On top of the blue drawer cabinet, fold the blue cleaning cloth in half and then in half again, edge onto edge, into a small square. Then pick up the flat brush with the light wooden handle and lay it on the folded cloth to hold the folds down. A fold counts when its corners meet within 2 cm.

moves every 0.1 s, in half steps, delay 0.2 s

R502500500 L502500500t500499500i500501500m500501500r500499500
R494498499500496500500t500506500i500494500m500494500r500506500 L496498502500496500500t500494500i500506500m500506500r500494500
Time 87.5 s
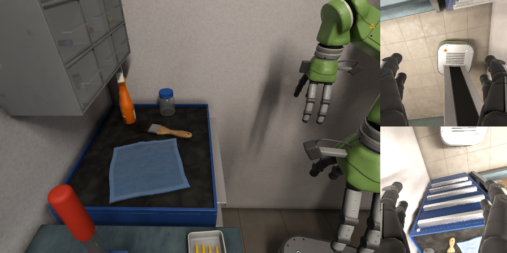C538 R588587384500600500477500403126t518426647i518574647m482574647r482426647e659551368 L563587301500600500523500597126t518574647i518426647m482426647r482574647e630550273

R484496498500490500500t500512500i500489500m500489500r500511500 L487496507500490500500t500488500i500512500m500512500r500488500
R472494499500484500500t500511500i500489500m500489500r500511500 L477496515500482500500t500489500i500511500m500511500r500489500
R462496498500478502500t500509499i500490499m500490499r500510499e463502508 L468496520500474500500t500491500i500511500m500511500r500489500
R451494497502472502500t500506500i500489500m500489500r500511500e453506509 L460494522500470500500t500494500i500511500m500511500r500489500
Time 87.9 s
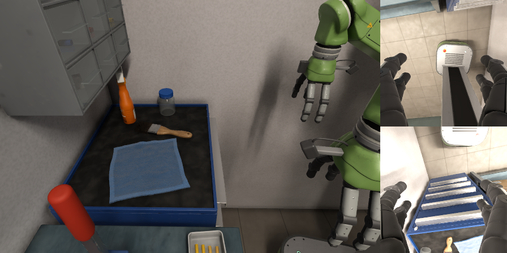C538 R585587384500600500483500401110t518437647i518563647m482563647r482437647e655550369 L560587302500600500516500599110t518563647i518437647m482437647r482563647e627550274

R443492498502468502500t500505500i500489500m500489500r500511500e445504510 L457492527500466500500t500495500i500511500m500511500r500489500e473498511
R441490496500466502500t500505500i500488500m500488500r500512500 L455490527500464502500t500495500i500511500m500511500r500489500
R443492496500466502500t500507500i500489500m500489500r500511500 L455490529500464502500t500493500i500511500m500511500r500489500
R443492496502466502500t500508500i500489500m500489500r500511500e470494503 L455492527500464500500t500492500i500511500m500511500r500489500e447508526
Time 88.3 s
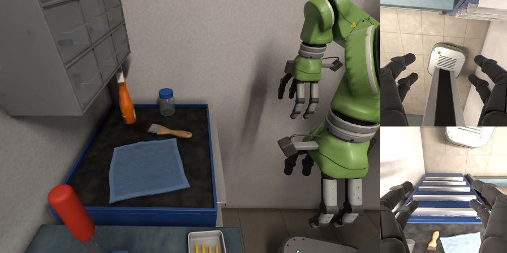C538 R573586384500600501506501400089t518445647i518550647m482550647r482450647e645551371 L551586308500600500492500600089t518555647i518450647m482450647r482550647e618549278

R443490496502466502500t500508500i500488500m500488500r500512500 L457492527500464500500t500492500i500511500m500511500r500489500e448506524
R441490496502466502500t500509500i500488500m500488500r500512500 L457490527502464502500t500491500i500512500m500512500r500488500e452500523
R441490496500466502500t500509500i500488500m500488500r500512500e442498506 L457490527500464502500t500491500i500512500m500512500r500488500e475498511
R443492496500466502500t500509500i500490500m500490500r500510500 L457492527500464502500t500492500i500511500m500511500r500489500
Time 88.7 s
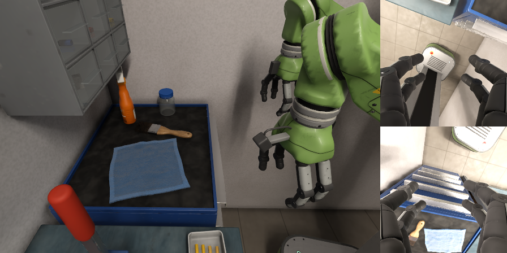C538 R561584383499600502530502405065t518455647i518536647m482536647r482464647e633547372 L541584314500600500466500594065t518545647i518464647m482464647r482536647e606549284

R443490496500466502500t500511500i500494500m500494500r500505500 L455490527500464500500t500489500i500506500m500506500r500494500
R443490498502466504500t500512500i500496500m500496500r500504500 L455490527500464500500t500488500i500504500m500504500r500496500
R443492498502466504500t500501499i500497499m500497499r500503499 L457492527500464502500t500498499i500504499m500504499r500496499
R443492496500466502500t500507498i500486496m500486496r500514496 L457492527500466502500t500493498i500514496m500514496r500486496e458490523
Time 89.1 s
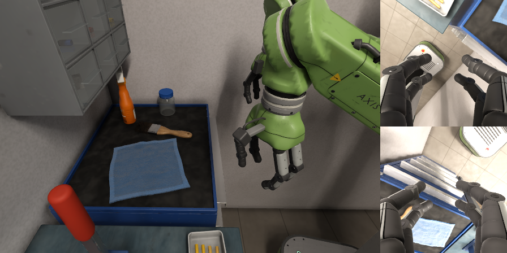C538 R548583383498600502553503415042t518468647i518527647m482527647r482473647e622546373 L531582319501600499442501582042t518532647i518473647m482473647r482527647e596546289

R443490496500466502500t500504500i500499500m500499500r500501500 L457490527502464502500t500496500i500500499m500500499r500500499e458484523
R443488496502466504500t500504501i500503501m500503501r500497501e470490501 L457490527502464502500t500494499i500505499m500505499r500495499e454484523
R443490496502466504500t500501501i500502501m500502501r500499501e452476501 L457490527500464502500t500499501i500493502m500493502r500507502e456484523
R443486496500466502500t500501500i500503500m500503500r500497500e448472502 L457486527500464502500e456478525
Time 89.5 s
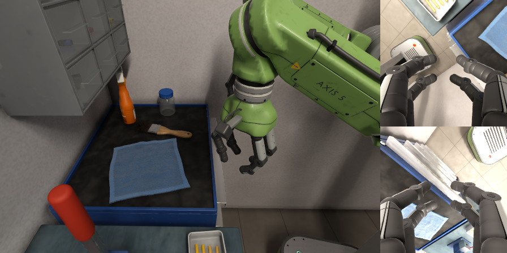C538 R535581382497600502573504431033t518473646i518522646m482522646r482477646e611542374 L522581325501600500423501564031t518526646i518479645m482479645r482521645e587544294

R443484496500466502500i500502500m500502500r500498500e446474504 L457484527500464502500t500500501r500505501e456476523
R443484498502466502500 L457484527500464502500
R441480498502466502500 L457480527500464502500e456470523
R443476496500468502500 L457478527502464502500
